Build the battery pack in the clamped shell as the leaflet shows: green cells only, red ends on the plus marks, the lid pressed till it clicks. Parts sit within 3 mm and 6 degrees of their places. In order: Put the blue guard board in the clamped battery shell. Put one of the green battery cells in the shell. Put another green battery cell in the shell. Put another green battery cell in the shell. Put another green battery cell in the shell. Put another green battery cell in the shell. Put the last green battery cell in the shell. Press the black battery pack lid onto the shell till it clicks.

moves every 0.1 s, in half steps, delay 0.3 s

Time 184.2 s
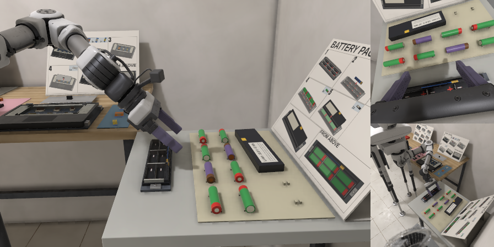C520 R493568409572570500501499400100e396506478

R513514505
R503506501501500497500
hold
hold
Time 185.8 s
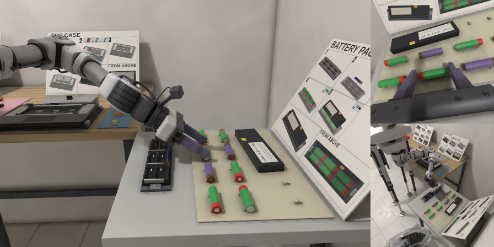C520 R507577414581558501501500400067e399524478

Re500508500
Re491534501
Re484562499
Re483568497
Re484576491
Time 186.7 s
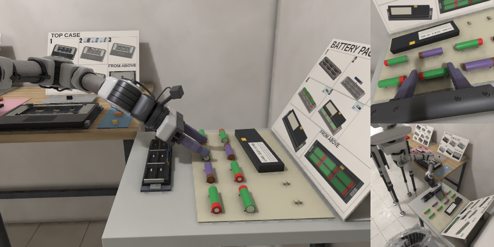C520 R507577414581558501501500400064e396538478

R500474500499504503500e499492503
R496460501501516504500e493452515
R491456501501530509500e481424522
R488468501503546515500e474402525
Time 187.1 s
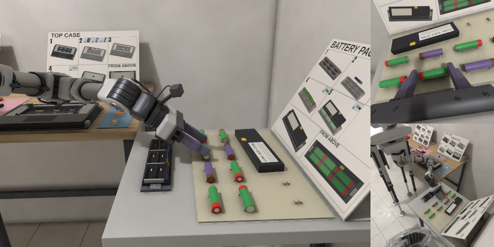C520 R507575414581558501501500400064e394550475

R486480500504558517500
R482488502505562518500
R483492504507564517500
R482496502510566515500
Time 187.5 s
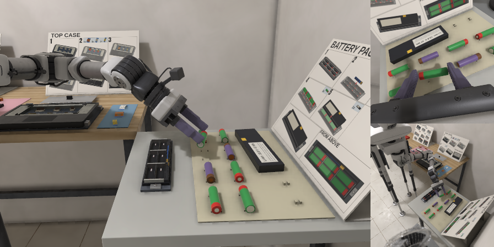C520 R505568414573565481474501403064e391535479

R481498501513568515500
R477500501519580516500
R468502503523596516500
R462504504530606511500
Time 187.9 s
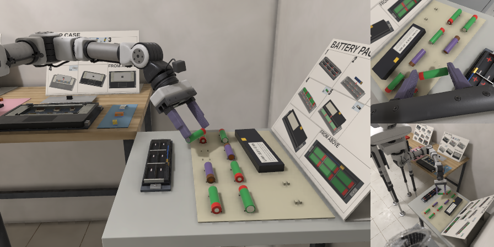C520 R501567415549575456433501426064e390520480

R461504507533610506500
R461504510536610500500
R459504511534610493500
R460504515533608487500
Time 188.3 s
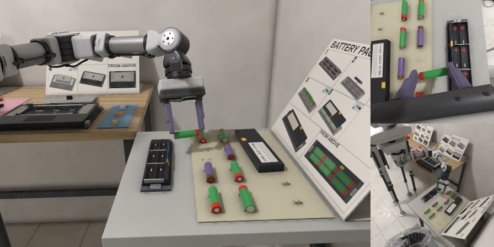C520 R494567416507587452401502490064e404521477

R461506517530608480500
R463508520524608474500
R464510522518604473500
R472514519510588476500
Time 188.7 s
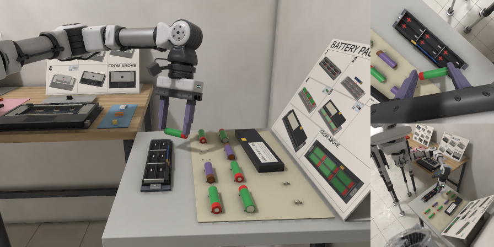C520 R486568419484597480425501566064e415515472

R480516514506566481500
R488514508502538489500
R495510503499516496500
hold
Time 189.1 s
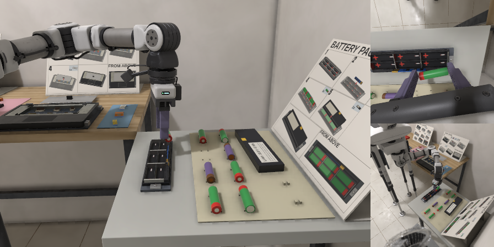C520 R479570423496600499487501599064e408514475

R500502500
hold
hold
R496506501
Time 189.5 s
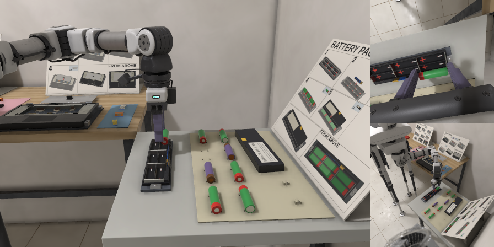C520 R478572423500600500499500600064e405516477

R491512501
R493514500
R496512501
R498512501
R500514500502500499500
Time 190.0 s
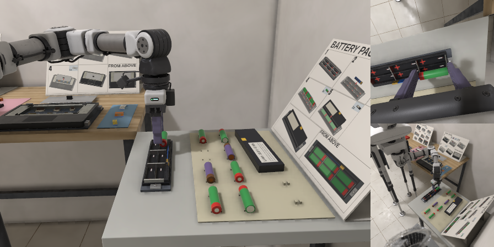C520 R477574423500600499499501600064e404517477

R500514500
R500510500500500500514
R500506500
hold
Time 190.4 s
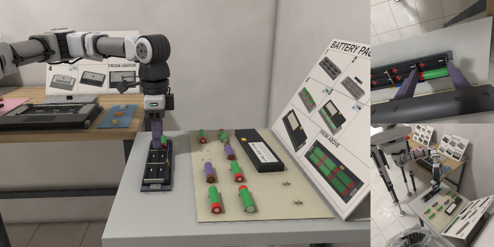C520 R476577423500600500499500600064e404518477

hold
hold
hold
R500488500
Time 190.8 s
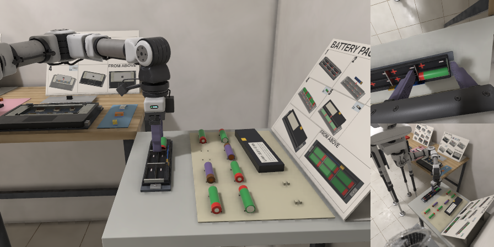C520 R476578423500600500499500600078e404519477

R501478497501498502500
R505466489501486504500
R510462476498468508500
R520468455495442518500
R531478435490416524500
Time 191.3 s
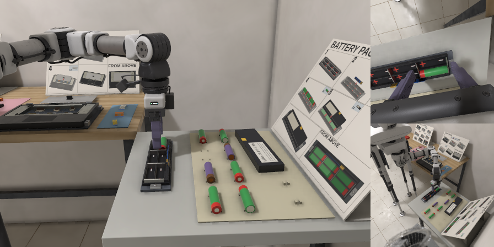C520 R477575423499600500497500600078e404517477

R536488425485400527500
R539494422479394526500
R542496423475392520500
R543498425471392515500e503522501
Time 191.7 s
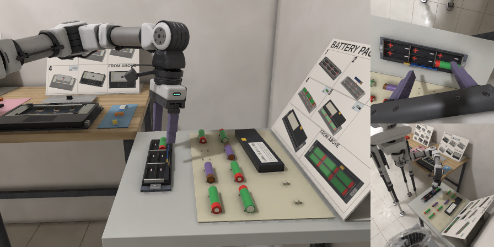C520 R482568412487599491449501586078e415513472

R541498428467392508500e481522511
R541498433465392502500
R539498440468398495500
R536494443472406490500
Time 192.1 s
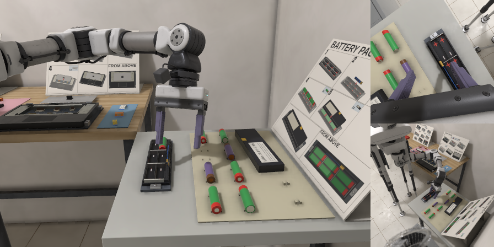C520 R491568395492592462402500522078e422517469

R529496451477418487500e480456506
R522500461483434485500
R516500467487444485500e504448492
R515500468488446486500
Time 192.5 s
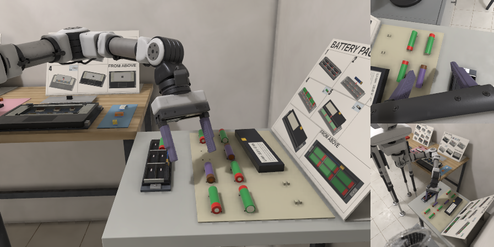C520 R499567382529582450413500450078e416517472

R515502465488444486500
R518506463490438482500
R522508461492434481500
R520510462492436481500
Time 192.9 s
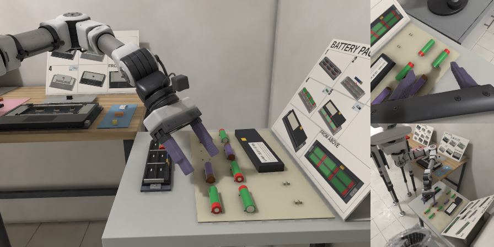C520 R503567375556573461443501418078e417508470

R516516467495442482500
R510516476497456485500
R505514487500476493500
R501512497
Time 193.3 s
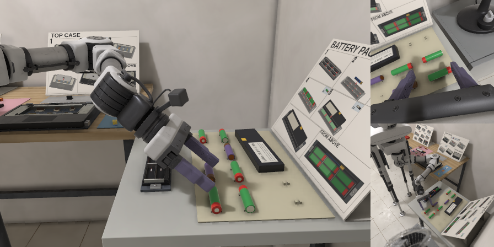C520 R507569367577562488485500401078e433524462

R498506501502498499500
hold
hold
hold
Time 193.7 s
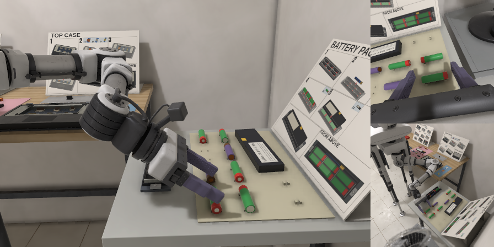C520 R508572364581558501501500400078e443530452

R500510500
R498520501
R498522501
R500520500500500500481
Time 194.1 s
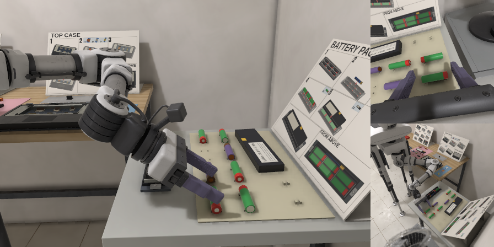C520 R508572364581558501501500400078e443531452

R500512500
R500506500
hold
hold
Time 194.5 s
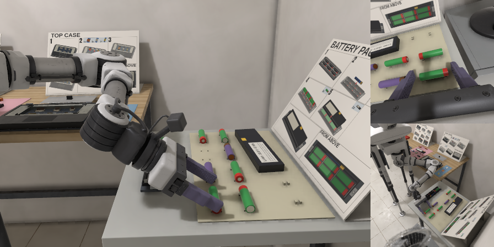C520 R508576364581558501501500400078e442533452

hold
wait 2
R500488500
R497474502
R489460512501500504500
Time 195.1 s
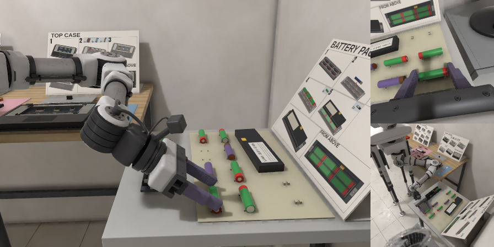C520 R508577364581558501501500400064e442534452

R478454525500500510500
R460462547498500518500e459462540
R442478567499500527500
R431496579502500530500
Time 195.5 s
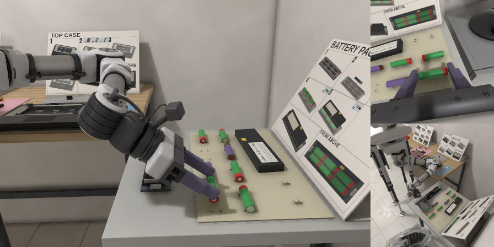C520 R506571366580560501501500400064e442531453

R429508580500500532500
R443514566498500526500
R460516547501500519500
R478514525501500512500
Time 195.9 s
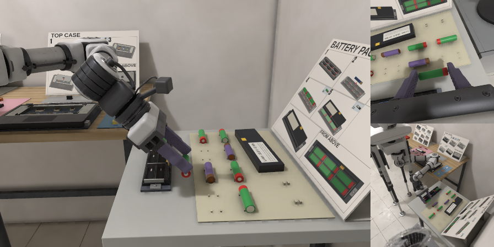C520 R494567380567574501501500400064e429524464

R492510510
hold
hold
hold
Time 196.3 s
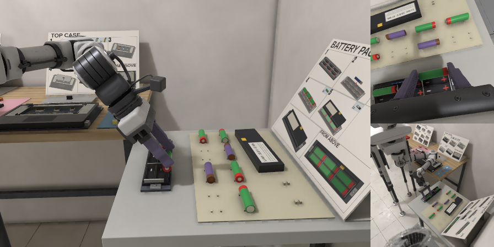C520 R486570389558582500501500400064e417523472

R487506499
R477512499
R480512499
R487512499
R496514501
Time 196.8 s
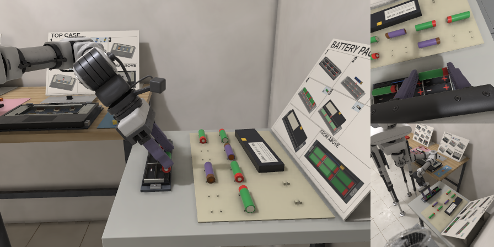C520 R485571389557582500501500400064e416524472

R498516501
R498514501
R500512500500500500514
hold
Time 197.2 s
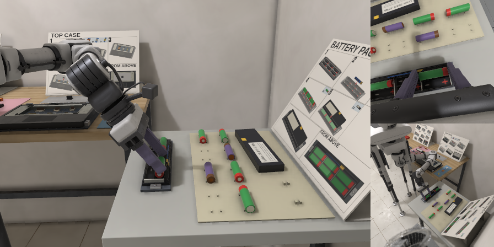C520 R482574389558582500501500400064e415525473

hold
hold
hold
hold
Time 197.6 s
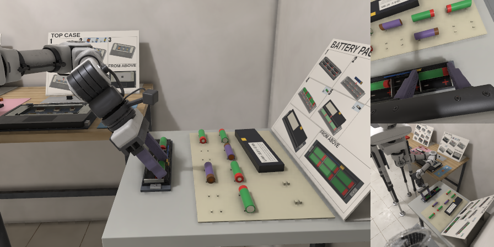C520 R482576389558582500501500400064e415527473

R500490500
R503478501
R517466500501500494500
R540462499500500490500e512480497
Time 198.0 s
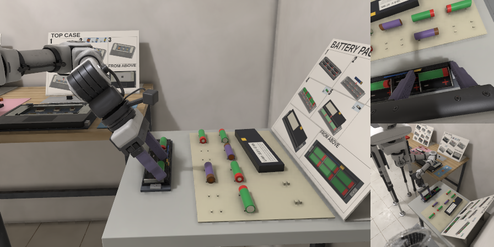C520 R482576389557582500501500400078e415527473

R578468500499500481500
R610480502501500473500
R629496501500500468500
R631508500499500467500e536536478
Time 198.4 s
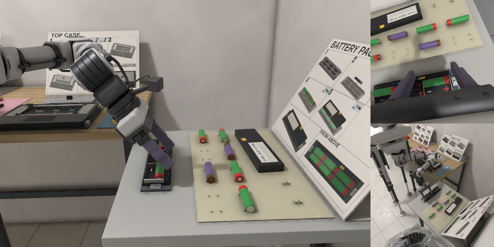C520 R486570389560580501501500400078e416524472

R605516501500500471500
R573520501500500478500
R540518499501500487500
R516512499
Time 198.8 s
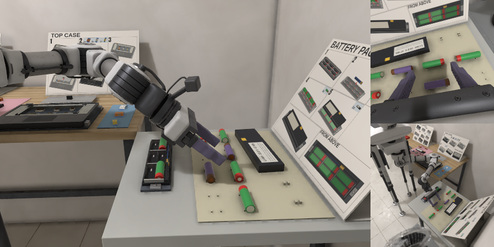C520 R515569389578563501501500400078e424528468

R503506501
hold
hold
hold
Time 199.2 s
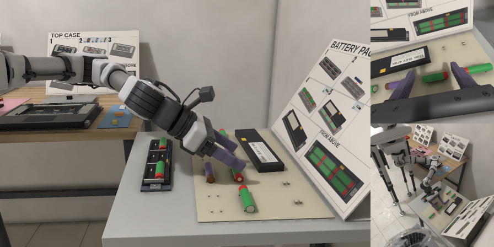C520 R523572389582557501501500400078e427534465

R500512500
R500522500
R502522499
R500518500500500500481
R500512500
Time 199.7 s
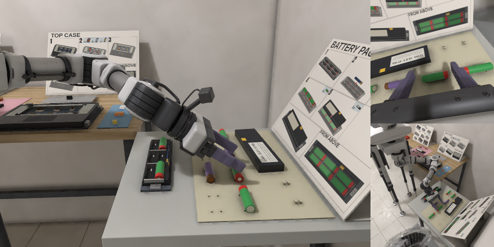C520 R523573389582557501501500400078e426535465

R500506500
hold
hold
hold
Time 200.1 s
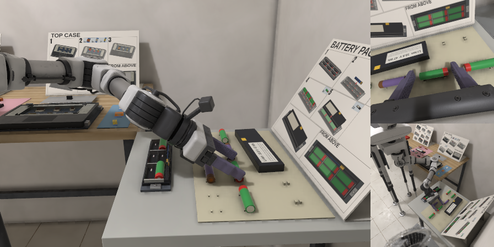C520 R523577389582557501501500400078e426537465

hold
hold
R500488500e501488502
R498474501e501478504
R487460506499500503500e494468509
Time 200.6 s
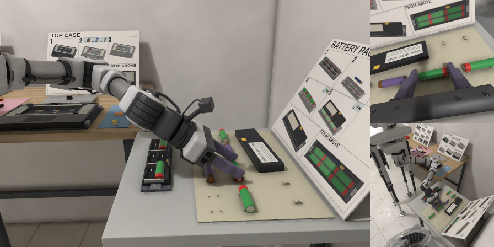C520 R523577389582557501501500400064e426538465

R472454512500500507500
R448462523499500513500
R426478534501500519500
R413490540500500522500e437458536
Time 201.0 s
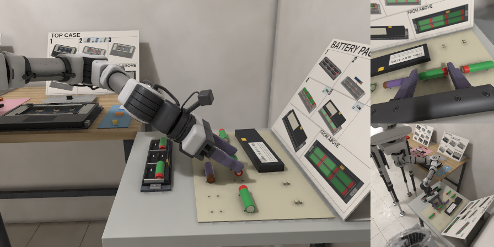C520 R522573389582557501501500400064e426533466

R407500542500500524500
R407508542501500526500
R412510541500500524500
R428514533499500520500
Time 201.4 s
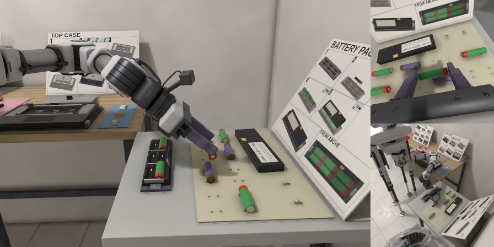C520 R507566396574567501501500400064e415525472

R450516522500500514500
R475514513
R490510507499500503500
hold
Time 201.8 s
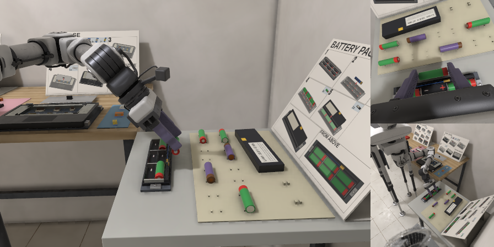C520 R489568405562578501501500400064e400521478

R500502500
hold
hold
hold
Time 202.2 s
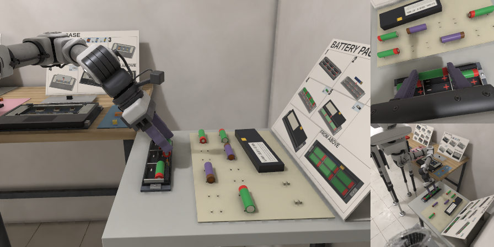C520 R485570406559581500501500400064e397521479

R488506501
R480512499
R482512498
R490512500
R496512501
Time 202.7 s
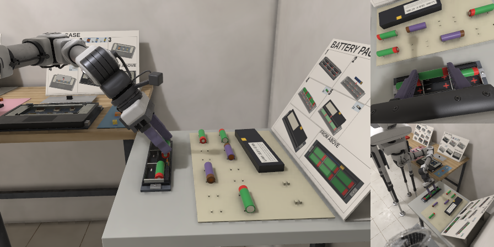C520 R484571406559581500501500400064e396521479

R497510499
R499506498e503496498
R500504500500500500514
hold
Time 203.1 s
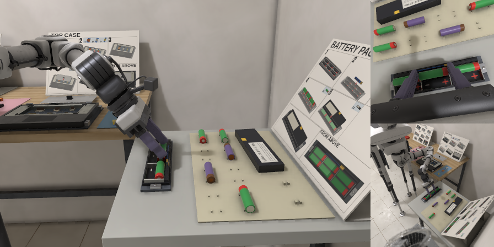C520 R482574406559581501501500400064e394523479

R500502500
hold
hold
hold
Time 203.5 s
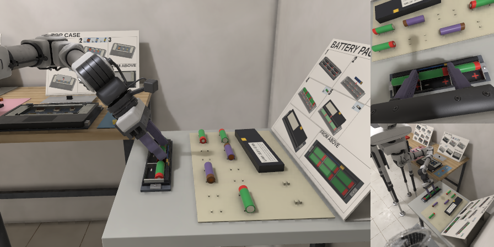C520 R482575406559581501501500400064e394523479

hold
hold
R500490500
R501480502
R510472515499500496500
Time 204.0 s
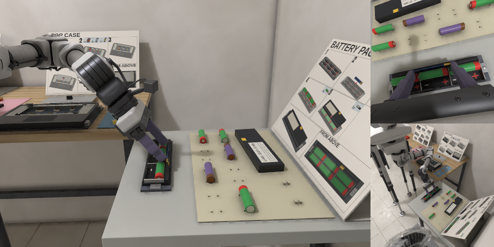C520 R482575406559581500501500400078e394523479

R525468534500500490500
R549472564500500483500
R568482589500500476500
R578498604500500471500e443542505
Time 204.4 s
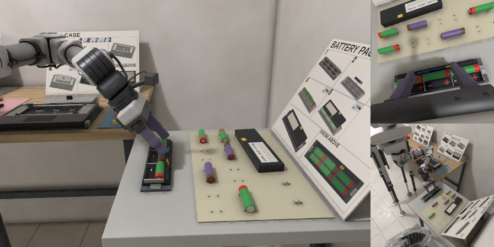C520 R482571407560580500501500400078e393521480

R580510605500498468500e457546501
R564518587502498474500e468548500
R545520562500500483500
R524516535500500490500
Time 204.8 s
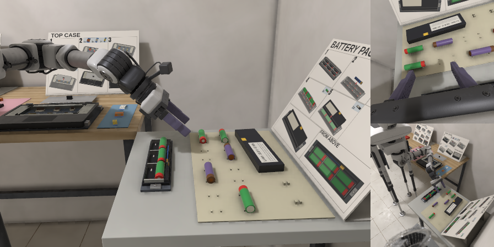C520 R496567425572569500501500400078e383526481

R509512513
R501508502
R500504500499500498500
R500500500
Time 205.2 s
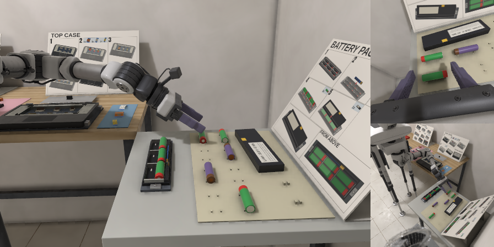C520 R506571439581558501501500400078e379534480

hold
hold
hold
R502510499
R503522498
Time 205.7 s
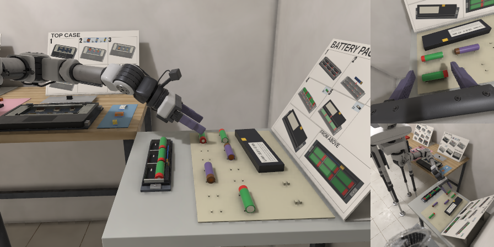C520 R506572439582558501501500400078e378535480

R504524499
R503518501500500500481
R500512500
hold
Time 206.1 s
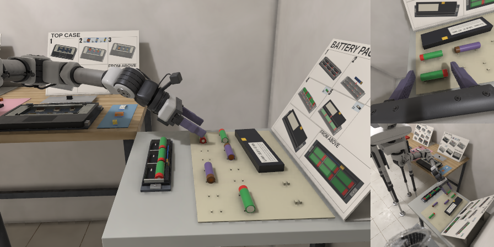C520 R507574439582558501501500400078e378537480

hold
hold
hold
hold
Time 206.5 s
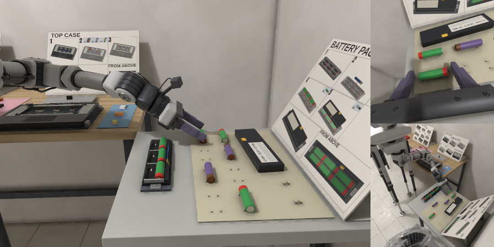C520 R507577439582558501501500400073e379539480

hold
R500488500
R497474499
R487460492501500504500e500456507
R471454483501500509500e500438507
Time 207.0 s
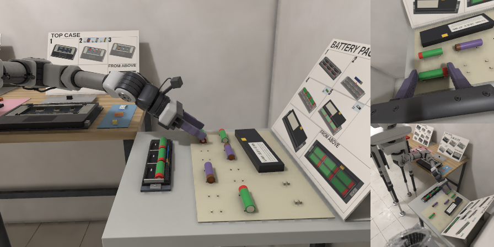C520 R507577439582558501501500400064e379539480

R448464470500500517500
R425480457500500524500
R413496451500500529500
R413508451499500530500
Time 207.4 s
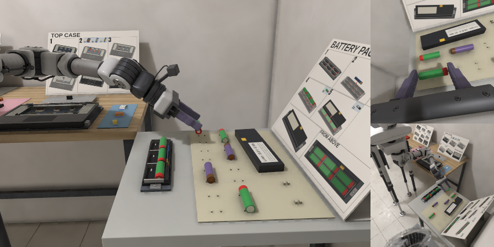C520 R503568436579561501501500400064e378531481

R428514459500502524500e496462498
R448516470500500517500e499470498
R471514483500500510500e500486500
R490510492e504502499
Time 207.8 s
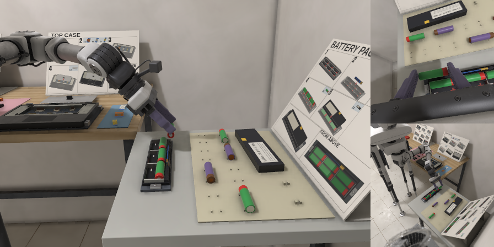C520 R487567427567574501502500400064e375520481

R499504498
hold
hold
hold
